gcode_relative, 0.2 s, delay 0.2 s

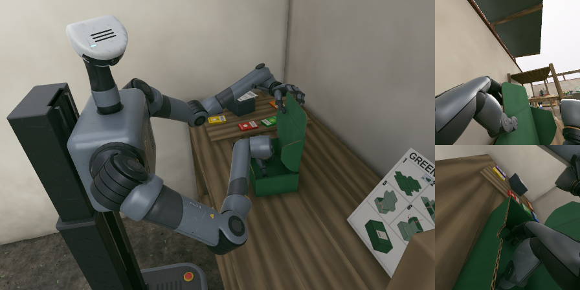R 527 160 840, 20 1 -98, 23 97 5, 80, tips 16 -2 123, 28 94 125, 6 94 125, -17 95 121. L 629 225 1068, -11 -89 -45, -47 44 -76, 37, tips 18 -24 122, 26 -76 124, 6 -78 124, -15 -78 121. Base. Camera 249 -738 1613, 8 82 -57, 99 -15 -6

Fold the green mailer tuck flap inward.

T1 G91 G1 X0.0 Y0.0 Z0.0 A0.0 B0.0 C0.0 S64.4
T1 M100 (thumb) 0.9 0.1 -0.1
T2 G91 G1 X-7.4 Y-0.7 Z-2.5 A2.3 B-16.3 C-0.5 S7.4
T2 M100 (thumb) -1.5 14.7 5.5
T2 M100 (index) -0.2 -7.0 1.7
T2 M100 (middle) 0.0 -3.2 1.7
T2 M100 (ring) 0.1 0.7 0.0
